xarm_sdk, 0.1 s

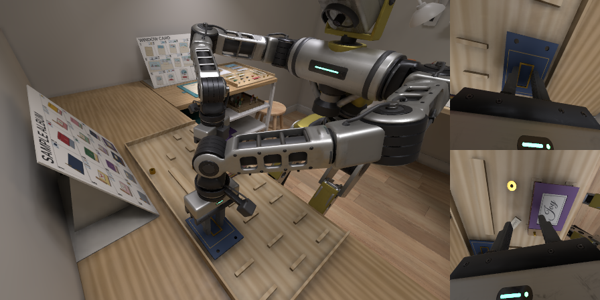R 451 -94 78, 0 0 -100, -93 -36 0, 53. L 567 78 32, 0 0 -100, 100 3 0, 26. Base. Camera 726 324 472, -49 -64 -59, -80 60 2
right.set_servo_cartesian([451.2, -93.5, 77.8, -179.9, 0.2, -69.1])
right.set_gripper_position(412)
left.set_servo_cartesian([566.6, 77.6, 32.0, -180.0, 0.1, 92.0])
left.set_gripper_position(203)
base.move(0.0, 0.0, 0.0)

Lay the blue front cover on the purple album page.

right.set_servo_cartesian([479.7, -114.5, 75.6, -179.9, 0.2, -59.3])
right.set_gripper_position(227)
left.set_servo_cartesian([566.6, 77.5, 32.0, -179.9, 0.0, 92.0])
left.set_gripper_position(177)
base.move(-0.1, 0.0, 0.0)
